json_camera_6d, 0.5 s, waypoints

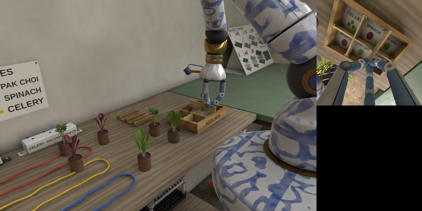R 189 -6 868, -3 96 29, 68 -19 71, 0, tips 0 -10 146, 6 4 146, -5 4 146. Base. Camera 1186, -5 -93 -37
{"arm": {"position": [0.189, -0.006, 0.868], "rotation": [-0.731, -0.218, 0.646, 0.681, -0.191, 0.707], "gripper": 0.000, "thumb": [0.000, -0.010, 0.146], "index": [0.006, 0.004, 0.146], "middle": [-0.005, 0.004, 0.146]}, "base": [0.000, 0.000, 0.000]}

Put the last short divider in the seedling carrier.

{"arm": {"position": [0.186, -0.003, 0.867], "rotation": [-0.720, -0.227, 0.655, 0.693, -0.259, 0.673], "gripper": 0.008, "thumb": [0.000, 0.006, 0.137], "index": [-0.013, -0.007, 0.132], "middle": [0.014, -0.008, 0.132]}, "base": [0.000, -0.001, 0.000]}
